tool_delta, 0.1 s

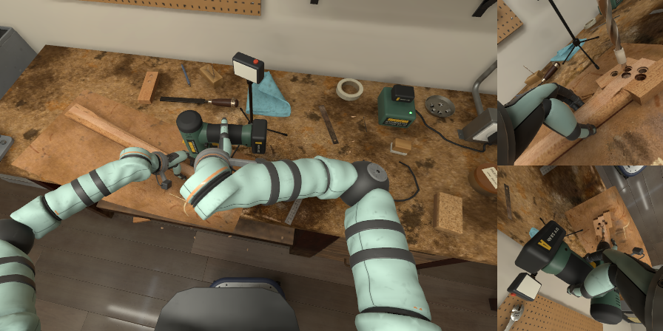R -70 441 316, 6 -2 100, -26 96 3, 56, tips 12 25 106, 24 73 107, 3 113 99. L -221 729 354, 16 98 -9, -49 0 -87, 37, tips 13 -15 104, 17 -63 105, 3 -65 105. Base. Camera 750, -3 89 45, 100 4 0

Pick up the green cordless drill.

R503507500500500500485t511537481i493464493m495502499 L500500501500500500485t503466489i499521494m500512497 B500500500
